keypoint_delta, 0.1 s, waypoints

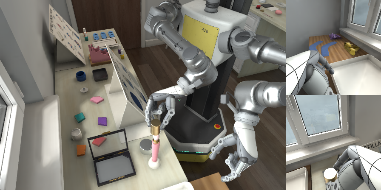R 41 557 441, -23 75 -63, -94 -1 33, 14, tips 15 29 134, 17 70 136, 7 48 68, -11 46 60. L 219 578 300, -53 83 -15, -27 0 96, 35, tips 13 -15 134, 16 -86 136, 7 -47 80, -11 -44 71. Base. Camera 1558, 0 69 72, 100 0 0

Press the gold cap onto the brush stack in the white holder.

R505504498490498502514499493t502540482i508457478m500499501r500499501 L500500500501500495498500504t500500500i500500500m500500500r500500499 B499500501
